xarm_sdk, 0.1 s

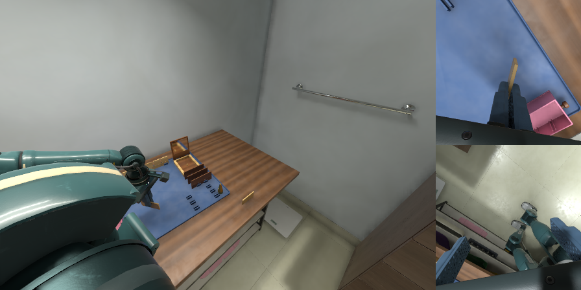R 370 -278 420, -1 -1 -100, -76 -65 1, 110. L 213 486 122, 0 0 -100, -90 -44 0, 3. Base. Head 40 34. Camera 97 57 623, 63 53 -56, 64 -77 0
right.set_servo_cartesian([369.7, -278.1, 419.7, 179.5, 0.0, -49.8])
right.set_gripper_position(850)
left.set_servo_cartesian([212.7, 486.3, 121.6, -179.9, 0.1, -64.2])
left.set_gripper_position(22)
base.move(0.0, 0.0, 0.0)
head.move(40.0, 34.0)

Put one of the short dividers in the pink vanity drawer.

left.set_servo_cartesian([163.3, 517.1, 118.7, -179.9, 0.3, -45.2])
left.set_gripper_position(1)
base.move(-0.2, 0.0, 0.0)
